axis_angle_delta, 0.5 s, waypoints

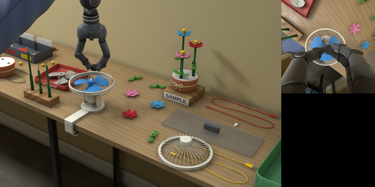R 495 -585 179, 0 0 -100, 17 -98 0, 14, tips 0 -18 175, 15 18 177, -15 20 177. Base. Camera -1004 -922 903, 87 9 -49, 11 -99 1

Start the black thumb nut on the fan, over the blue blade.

position: -2.6 0.7 -1.6; rotation: 0.06 0.05 1.00 6.8; gripper: 0.0; thumb: 0.0 2.4 -1.2; index: 0.0 -2.0 -0.8; middle: 0.0 -2.2 -0.9
base: 0.0 0.0 0.0
